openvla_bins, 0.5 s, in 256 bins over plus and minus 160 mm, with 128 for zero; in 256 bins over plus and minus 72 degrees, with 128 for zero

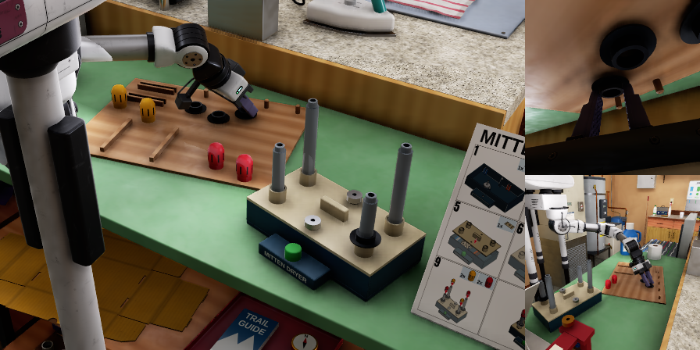R -35 -142 1523, 44 43 79, -66 -43 61, 28. Base. Camera 768, 2 -83 -56

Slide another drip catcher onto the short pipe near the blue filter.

136 109 62 127 116 122 0 128 128 128
